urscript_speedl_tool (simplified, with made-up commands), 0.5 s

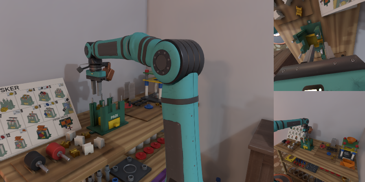R -214 271 978, 0 100 0, -76 0 65, 33. Base. Camera 464, 0 26 97, 100 0 0

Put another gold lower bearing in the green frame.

speedl(in_tool([0.196, -0.070, 0.012, 0.00, 0.01, 0.64]), a=5)
rq_move(150)
set_base([0.000, 0.000, 0.000])
